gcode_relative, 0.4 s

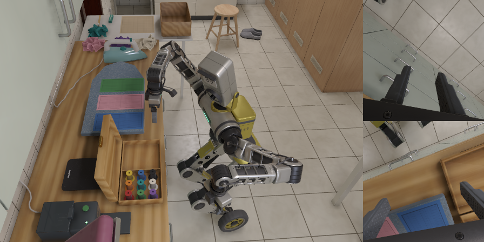R 364 -15 166, 0 0 -100, 35 94 0, 110. L 248 468 64, 0 0 -100, -26 97 0, 40. Base. Camera 572 1003 1128, -22 -68 -70, -96 29 3

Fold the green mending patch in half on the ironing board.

T1 G91 G1 X21.2 Y-56.0 Z2.5 A-0.3 B0.0 C-15.4 S110.0
